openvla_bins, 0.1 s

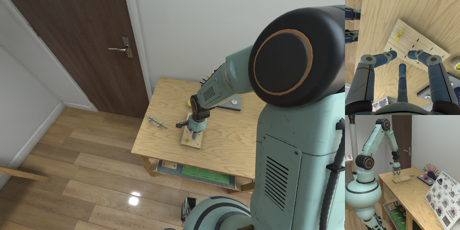R 114 89 715, 1 54 84, 24 -82 52, 28, tips 0 -22 146, 18 11 147, -19 11 147. Base. Head 12 57. Camera 756, 0 -54 -84

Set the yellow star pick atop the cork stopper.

121 132 129 128 128 129 50 128 128 128 128 128 128 128 128 128 128 128 128 128 128
